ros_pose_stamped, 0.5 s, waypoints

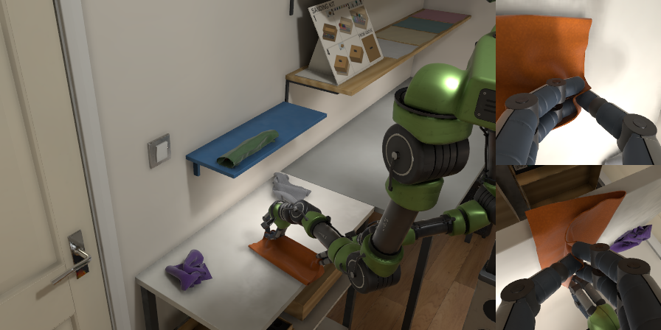R 402 -21 51, 70 44 -56, -19 88 44, 0, tips 0 -5 146, 12 3 147, -12 3 147. L 612 -12 55, 44 -10 -89, 88 -16 45, 0, tips 0 5 146, 12 -3 147, -12 -5 148. Camera -189 1071 1093, 55 -67 -50, -76 -64 1
right_pose: {position: {x: 0.4022, y: -0.0206, z: 0.0514}, orientation: {x: 0.001, y: 0.883, z: 0.247, w: 0.399}}
right_gripper: {position: 0.0000}
right_thumb: {thumb_x: 0.0000, thumb_y: -0.0048, thumb_z: 0.1458}
right_index: {index_x: 0.0115, index_y: 0.0026, index_z: 0.1472}
right_middle: {middle_x: -0.0115, middle_y: 0.0031, middle_z: 0.1471}
left_pose: {position: {x: 0.6122, y: -0.0117, z: 0.0551}, orientation: {x: 0.750, y: 0.620, z: 0.142, w: 0.183}}
left_gripper: {position: 0.0000}
left_thumb: {thumb_x: 0.0000, thumb_y: 0.0053, thumb_z: 0.1458}
left_index: {index_x: 0.0115, index_y: -0.0030, index_z: 0.1469}
left_middle: {middle_x: -0.0115, middle_y: -0.0054, middle_z: 0.1479}

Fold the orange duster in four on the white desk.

right_pose: {position: {x: 0.3971, y: 0.0154, z: 0.0836}, orientation: {x: -0.007, y: 0.881, z: 0.256, w: 0.398}}
right_thumb: {thumb_x: 0.0000, thumb_y: 0.0079, thumb_z: 0.1392}
right_index: {index_x: 0.0115, index_y: -0.0081, index_z: 0.1421}
right_middle: {middle_x: -0.0115, middle_y: -0.0069, middle_z: 0.1423}
left_pose: {position: {x: 0.6070, y: 0.0247, z: 0.0870}, orientation: {x: 0.726, y: 0.645, z: 0.118, w: 0.207}}
left_thumb: {thumb_x: 0.0000, thumb_y: -0.0073, thumb_z: 0.1397}
left_index: {index_x: 0.0115, index_y: 0.0067, index_z: 0.1424}
left_middle: {middle_x: -0.0115, middle_y: 0.0065, middle_z: 0.1426}
